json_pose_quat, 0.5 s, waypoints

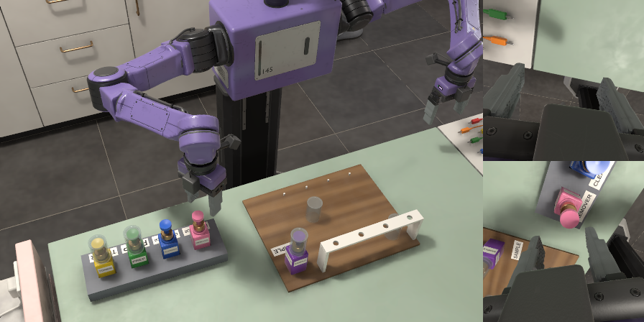R 498 -397 1040, 0 0 -100, -88 -48 0, 54. L 432 338 981, 0 0 -100, 0 -100 0, 94. Base. Camera 1214 -629 1971, -62 28 -73, 41 91 0
{"right": {"position": [0.498, -0.397, 1.040], "rotation": [0.002, 0.861, -0.509, 0.001], "gripper": 0.054}, "left": {"position": [0.432, 0.338, 0.981], "rotation": [0.001, -1.000, 0.000, 0.000], "gripper": 0.094}, "base": [0.000, 0.000, 0.000]}

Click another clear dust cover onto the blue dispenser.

{"right": {"position": [0.517, -0.192, 1.003], "rotation": [-0.001, 0.881, -0.472, 0.000]}, "left": {"position": [0.432, 0.339, 0.981]}, "base": [0.000, 0.000, -0.001]}
